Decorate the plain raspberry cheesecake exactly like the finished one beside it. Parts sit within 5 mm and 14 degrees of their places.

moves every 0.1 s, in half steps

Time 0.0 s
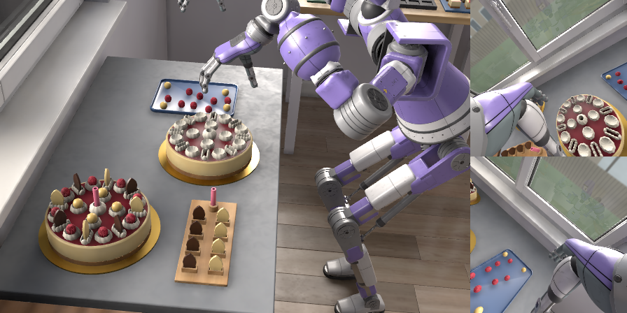C536 R481678672500600500401500489096t515488623i521606624m504606625r487607622e538666733 L502680566500600500599500511096t515512623i521394624m504394625r487393622e573669522

hold
B500503500
B500509500
B500517500
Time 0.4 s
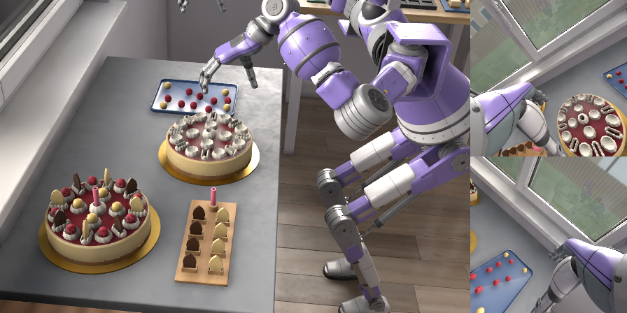C536 R481678670500600500401500489096t515488623i521606624m504606625r487607622e538666731 L502680564500600500599500511096t515512623i521394624m504394625r487393622e573669520

B500524500
B500529500
B500529500
B500527500
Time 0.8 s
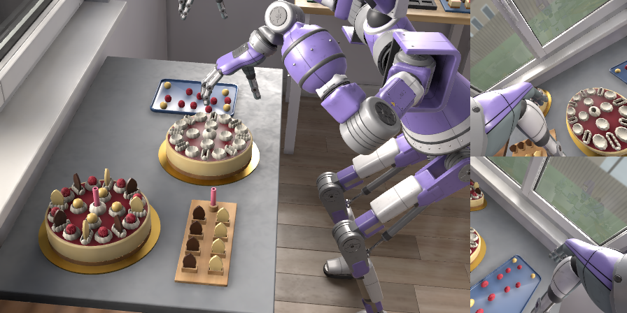C536 R482678657500600500401500489096t515488623i521606624m504606625r487607622e540666720 L504680551500600500599500511096t515512623i521394624m504394625r487393622e574669508

B500521500
B500514500
B500506500
hold
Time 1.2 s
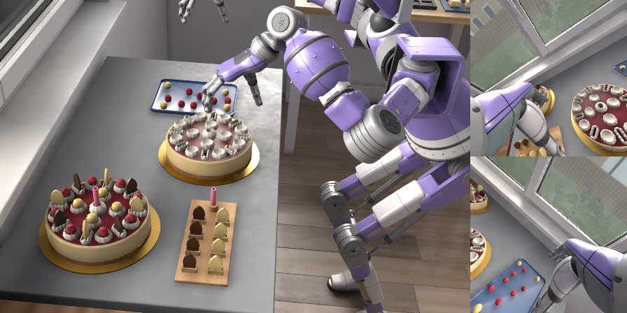C536 R483678652500600500401500489096t515488623i521606624m504606625r487607622e540665713 L504680545500600500599500511096t515512623i521394624m504394625r487393622e575669501

hold
Rm500499500 B500500500
Ri498500500m500488501r500494501
Ri496500500m500457488r500467498
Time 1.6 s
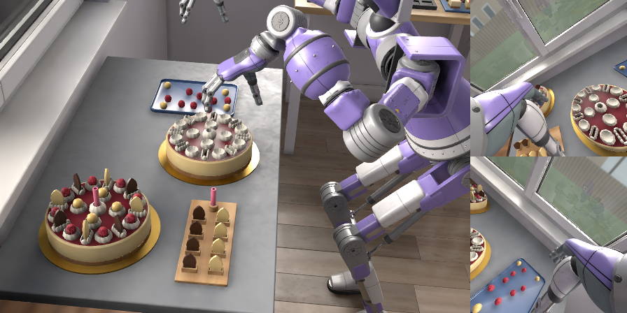C536 R483678652500600500401500489096t515488623i520606624m504597626r487602622e540665713 L504680545500600500599500511096t515512623i521394624m504394625r487393622e575669502

Ri495500500m502443464r502439474
Rm502458455r502446453
Ri498500500m502482467r504473451
Rr501494474
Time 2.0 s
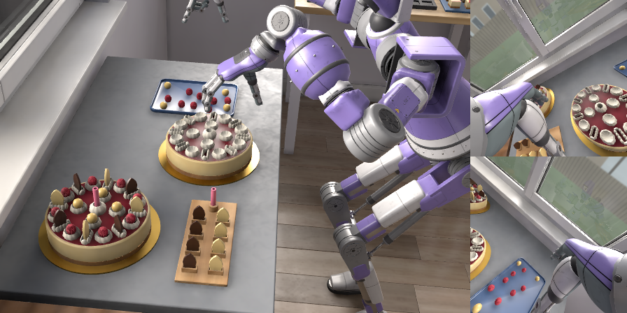C536 R483678652500600500401500489072t515488623i516605624m506544580r490540573e541666713 L504680546500600500599500511096t515512623i521394624m504394625r487393622e575669502

Rm500498493
Rr500500496
R503508497500496500500t500505501i500495501m500500497 L500500494500496500500
R510526488500486500500t500510502i500490502 L500502483500486500500
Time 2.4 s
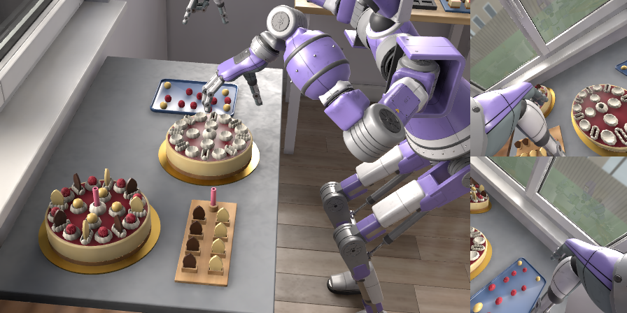C536 R484679652500600500401500486066t515491624i515602625m506543575r490540567e541666713 L504680545500600500599500514096t515512623i521394624m504394625r487393622e575669501

R518544480500476500500t500512501i500488501 L499506470500478500500
R524558474500468500500t500513500i500487500 L498506460500470500500
R527564470500466500500t500510500i500489500 L498506456500466500500
R528570468499464498500t500511500i500488500 L497508454500464500500
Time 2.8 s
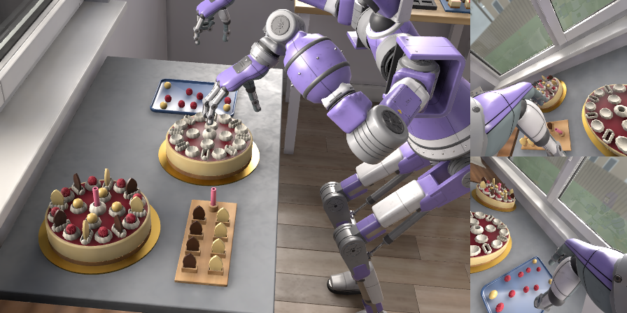C536 R489692646500600500407500463043t515506625i515586625m506543574r490540567e543672716 L504681536500600500593500536096t515512623i521394624m504394625r487393622e577670501

R529570470499464498500t500512500i500488500 L497510454499464498500
R527570470500464500500t500510500i500494500 L497510454499466498500
R525572471498464501500t500508500i500495500 L497508454498466501500
R525572471498464501500t500503499i500493499m500500499r500500499 L497508454498464501500
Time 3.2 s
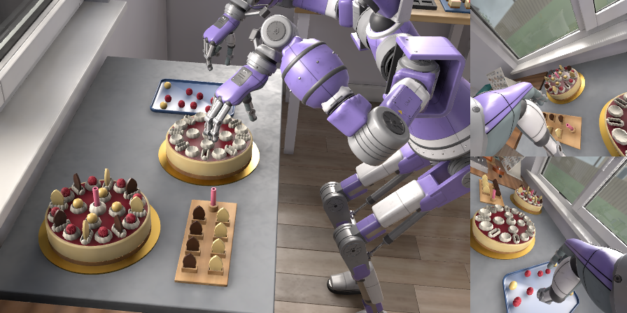C536 R495708639500600500421500439026t515518625i515576625m506543574r490540566e545681719 L504683525500600500580500560096t515512623i521394624m504394625r487393622e577670500

R525574471500464500500t500498500i500499500m501500500 L498510456500466500500
R525576471500464500500t500501500i500498500 L498510456500466500500
R522576474499466498500t501512498i501490498m500500499r500500498 L500510455498464501500e500498500
R516570481499472498500t500501500i499500500m499500500r500500501 L498512456498464501500e500498500
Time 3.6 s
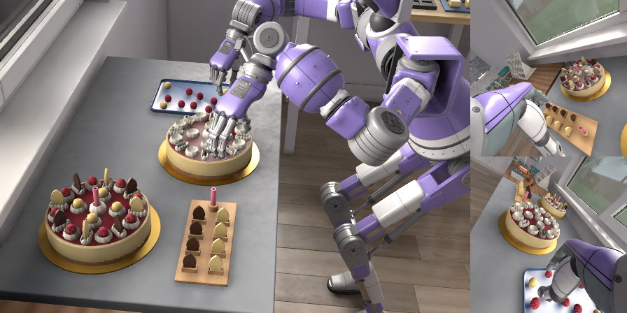C536 R500725633500600500440500420017t516524624i516568624m506543573r490540565e547688719 L503686515500600500561500579096t515512623i521394624m504394625r487393622e577670500

R511552489500482500500t499498500r500500501 L497512454500466500500e500498500
R505526496500492500500t499495501i499506501m500500501 L498512456499466498500e500490500
Re501496502 L498512456499466498500e497490503
R500498500 L498514456498466501500e496498501
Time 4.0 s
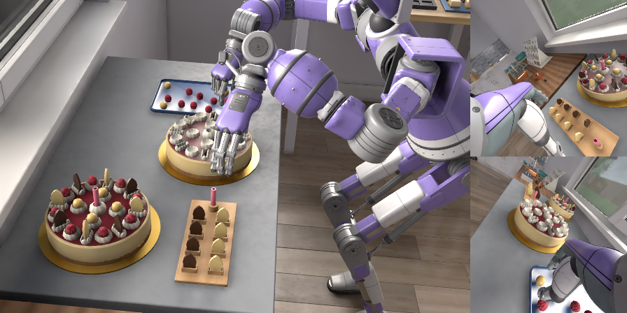C536 R501729632500600500445500417024t515519624i515574625m506543574r490540566e547691719 L503688505500600500538499592096t515512623i521394624m504394625r487393622e576669501

L498518456498464501500
L498520456500464500500
L498522460500468500500
L499526470498474501500e495500504
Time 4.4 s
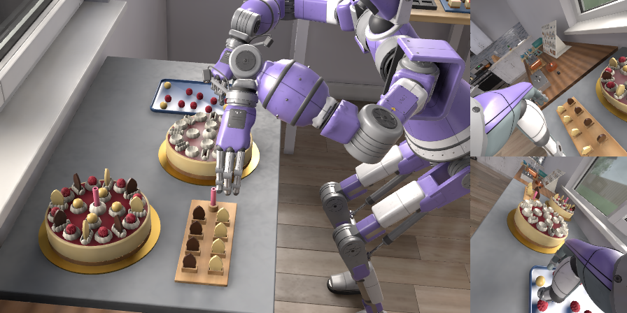C536 R501730632500600500444500417024t515519625i515574625m506543574r490540566e547691719 L502693496500600500513500599096t515512623i521394624m504394625r487393622e574670502

L499522481498482501500
L499512492500492500500
hold
hold
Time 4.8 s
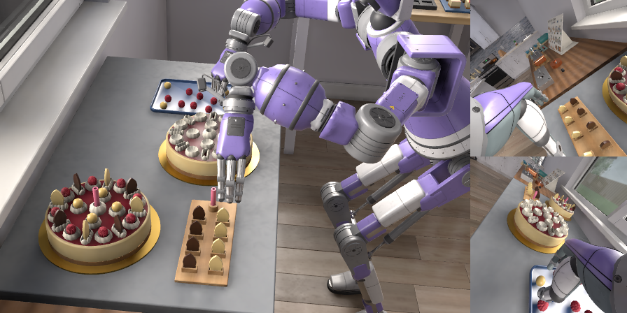C536 R501730632500600500444500417024t515519625i515574625m506543574r490540566e547690719 L502696495500600500507500600096t515512623i521394624m504394625r487393622e574670502

hold
L500500500
hold
R503496492500508500500
R509494484500518500500
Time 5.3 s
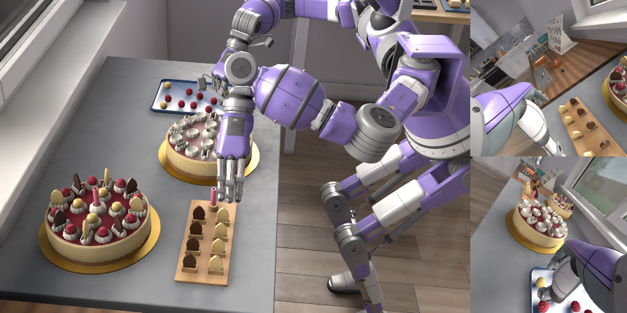C536 R502729631500600500441500419024t515519625i515574625m506543574r490540566e547690718 L502696495500600500508500600096t515512623i521394624m504394625r487393622e574670502

R512494481500522500500
R510494481500522500500
R507496489500514500500
hold
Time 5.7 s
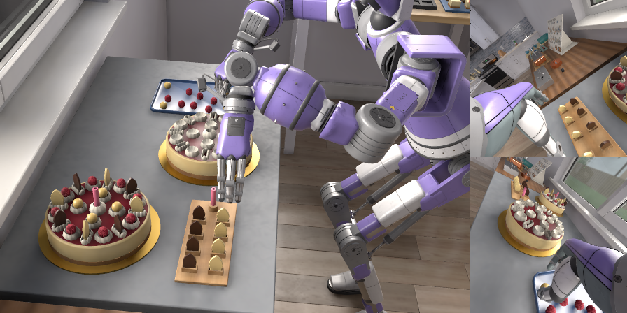C536 R504728628500600500431500427024t515519625i515574625m506543574r490540566e545690716 L502696495500600500508500600096t515512623i521394624m504394625r487393622e574670502

hold
R498500501500510500500
R498500501500522500500
R499500503500530500500
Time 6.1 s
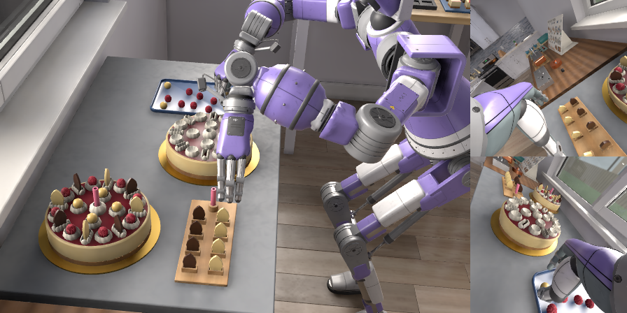C536 R503728628500600500424500435024t515519625i515574625m506543574r490540566e545691715 L502696495500600500508500600096t515512623i521394624m504394625r487393622e574670502

R499502503500536500500
R499502503500538500500
R499500503500536500500
R497500503500536500500
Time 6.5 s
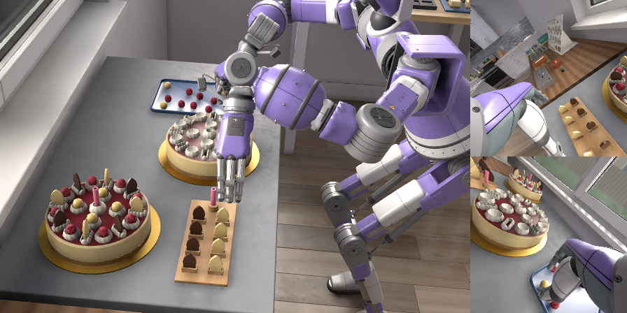C536 R503728629500600499409500460024t515519625i515574625m506543574r490540566e543692713 L502696495500600500508500600096t515512623i521394624m504394625r487393622e574670502

R499502503500536500500
R499502503500538500500
R499500503502538499500
R497500503502538499500
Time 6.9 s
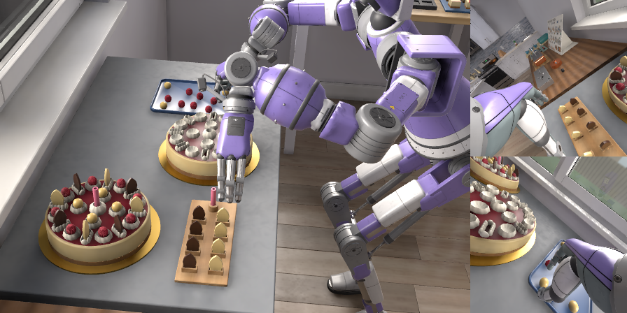C536 R503728630500600500401500487024t515519625i515574625m506543574r490540566e540694708 L502696495500600500508500600096t515512623i521394624m504394625r487393622e574670502

R497500503501538502500
R498502501500538500500e482500468
R498502501502536499500e478482470
R499500503502536499500e477466474
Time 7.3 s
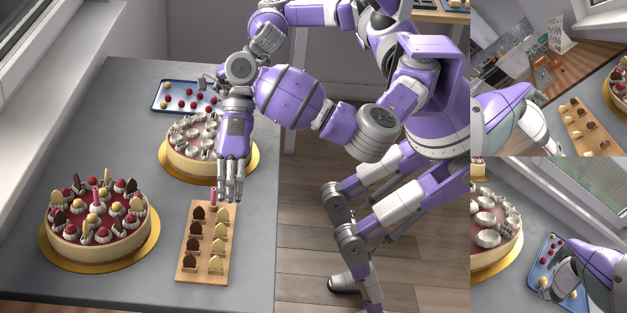C536 R502729630500600500401500516024t515519625i515574625m506543574r490540566e536693701 L502696495500600500508500600096t515512623i521394624m504394625r487393622e574670502

R497500503500536500500e479460478
R499500503500538500500e479462474
R497500503500538500500e480464471
R499500503500536500500e483464472
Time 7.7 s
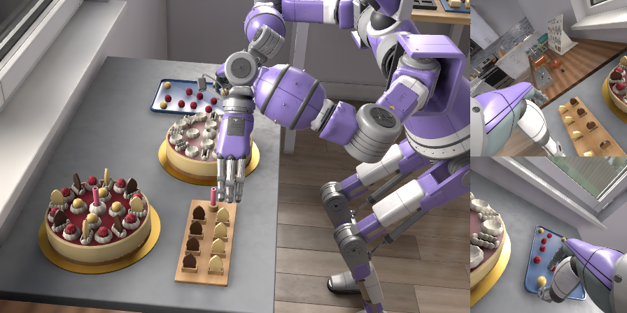C536 R502729631500600500410500543024t515519625i515574625m506543574r490540566e531685696 L502696495500600500508500600096t515512623i521394624m504394625r487393622e574670502

R499502503500538500500e484466470
R497500503500538500500e485460471
R497500503500538500500e487462471
R499500503502538499500e489464470
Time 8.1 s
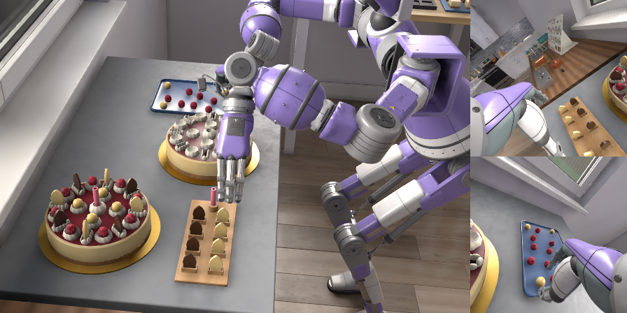C536 R501729632500600500426500568024t515519625i515574625m506543574r490540566e528677690 L502696495500600500508500600096t515512623i521394624m504394625r487393622e574670502

R498502501502536499500e491464469
R498502501500536500500e492466469
R499502503500536500500e494468472
R499502503500532500500e496472478
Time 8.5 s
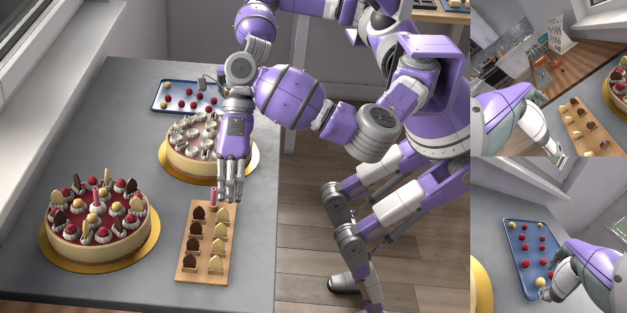C536 R501730632500600500448500585024t515519625i515574625m506543574r490540566e526669683 L502696495500600500508500600096t515512623i521394624m504394625r487393622e574670502

R498500501500526500500e498474484
R498500501499514498500
hold
hold
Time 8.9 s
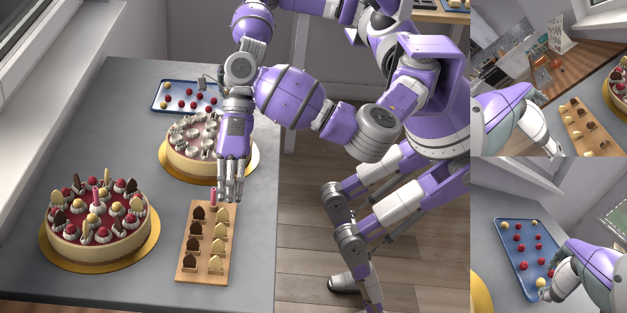C536 R501730632500600500456500590024t515519625i515574625m506543574r490540566e526666680 L502696495500600500508500600096t515512623i521394624m504394625r487393622e574670502

hold
R502512499t500506500i500495500e500492494
R504524499e499486487
R504526499t500506500i500495500e499494492
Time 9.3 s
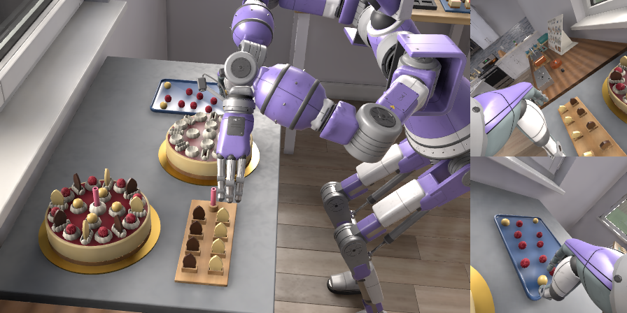C536 R501733632500600500456500590017t515524625i515570625m506543574r490540566e526664679 L502695495500600500508500600096t515512623i521394624m504394625r487393622e574670502

R502524499t500505500i500495500e499494492
R500516500t500505500i500495500e500492494
R498508501t500505500i500495500e500490496
R500504500t500505500i500495500
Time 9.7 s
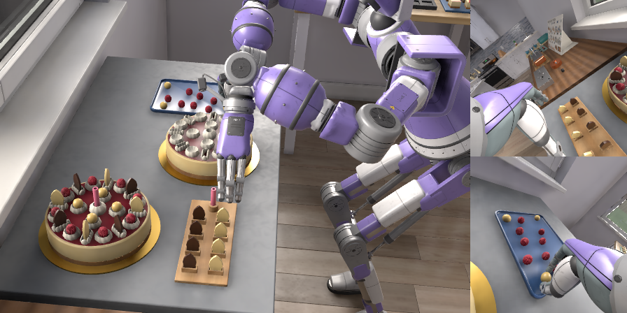C536 R501736632500600500455500589009t515530625i515565626m506543574r490540566e526663678 L502696495500600500508500600096t515512623i521394624m504394625r487393622e574670502

Rt500505500i500495500
Rt500503499i500496499
R500496500m500500498r500500498
R499474498500498500500m500500497r500500497e505466496 Le500500500
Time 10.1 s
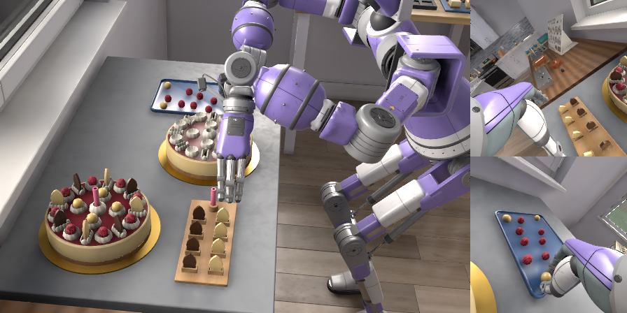C536 R501735632501600500455500589008t515530625i515563626m506543573r490540565e526663678 L502696495500600500508500600096t515512623i521394624m504394625r487393622e574670502

R498450490501492502500t500504499m500500497e509444490
R495438465500482500500m500500497r500501498
R491436442500474500500
R484444425500470500500
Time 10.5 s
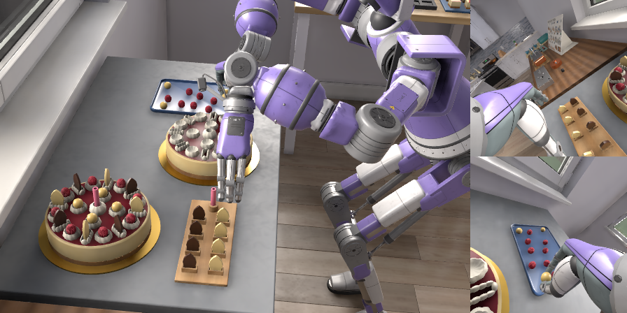C536 R500722623500600500442500582008t515530624i515563626m506544570r490541562e527652673 L502696495500600500508500600096t515512623i521394624m504394625r487393622e574670502

R483458415500468500500
R484468408500466500500
R484476408500466500500
R484480408498464501500
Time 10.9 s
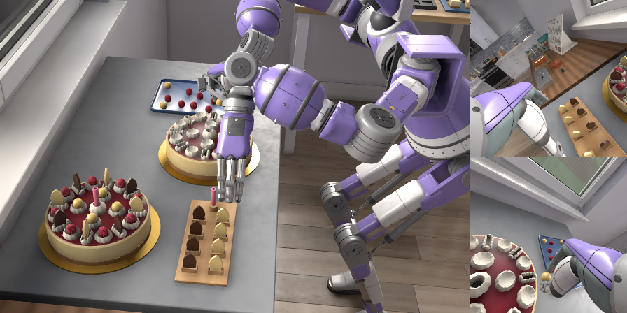C536 R496715602501600500423500564008t515531624i515563626m506543570r490541562e528650660 L502696495500600500508500600096t515512623i521394624m504394625r487393622e574670502

R482486408498466501500
R482490408498466501500
R483492406498466501500e501536442
R484496408499466503500e498556445
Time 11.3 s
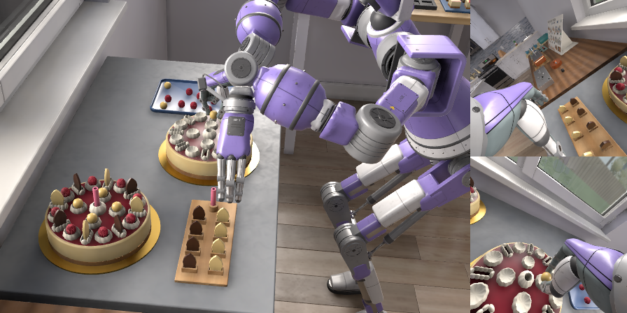C536 R492713582501600500409500542008t515531624i515563626m506543570r490541562e529653647 L502696495500600500508500600096t515512623i521394624m504394625r487393622e574670502

R484502412498466501500e504562447 Le502498499
R486508424498472501500e507552450
R489516444499480503500e509532462
R493510471499488503500e505516479
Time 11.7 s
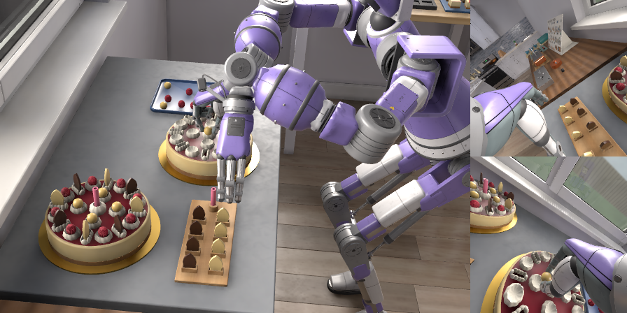C536 R490715567500600500403500524008t515531624i515563626m506543570r490541562e531664636 L502696494500600500508500600096t515512623i521394624m504394625r487393622e574670502

Re500504496
hold
hold
hold
hold
